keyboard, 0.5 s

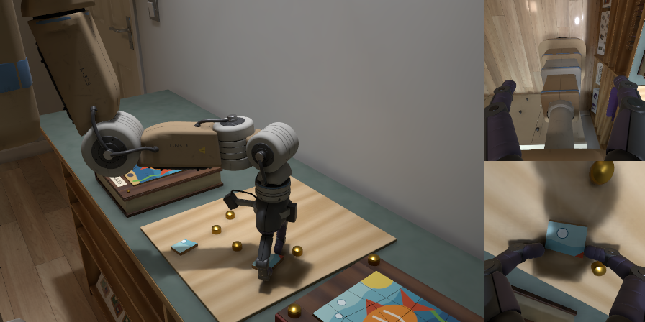R 42 539 671, 0 100 0, 34 0 94, 47, tips 0 -32 130, 0 32 131. L -635 221 789, 0 100 0, 84 0 55, 126, tips 0 75 146, 0 -74 147. Base. Camera 551, -1 44 90, 100 3 0

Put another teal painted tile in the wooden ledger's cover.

R> r1 x20 thumb 0 8 -2 index 0 -8 -2
